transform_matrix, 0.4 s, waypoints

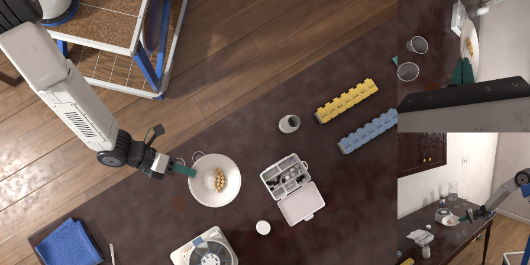R 655 526 147, 7 91 -41, 3 41 91, 1. Camera 637 552 1159, -9 -3 -100, -24 97 -1
matrix: -0.997 0.027 0.068 0.655 0.073 0.408 0.910 0.526 -0.003 0.912 -0.409 0.147; gripper: 0.001

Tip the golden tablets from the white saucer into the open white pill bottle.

matrix: -0.999 -0.019 -0.047 0.614 -0.050 0.401 0.915 0.612 0.001 0.916 -0.401 0.147; gripper: 0.000
